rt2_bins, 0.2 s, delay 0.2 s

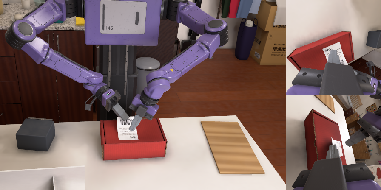R 436 -3 114, 64 61 -46, 57 1 82, 0. L 526 21 132, 1 -38 -93, -42 -84 34, 0. Base. Camera 1526 -122 873, -85 15 -51, 13 99 7

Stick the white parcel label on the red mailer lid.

0 128 128 128 128 128 128 255 128 128 118 128 128 128 255 128 128 128
